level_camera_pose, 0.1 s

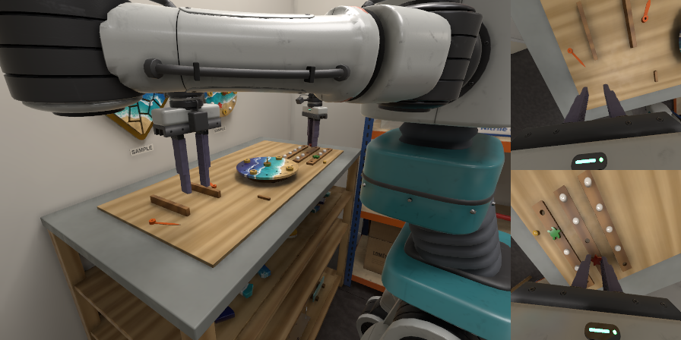R 254 282 1104, -1 100 0, -35 0 94, 25. L -136 213 499, 0 100 0, 68 0 73, 37. Base. Camera 334, -1 35 94, 100 2 0
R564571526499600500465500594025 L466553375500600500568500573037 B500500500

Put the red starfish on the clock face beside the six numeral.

R560565519500600500465500594000
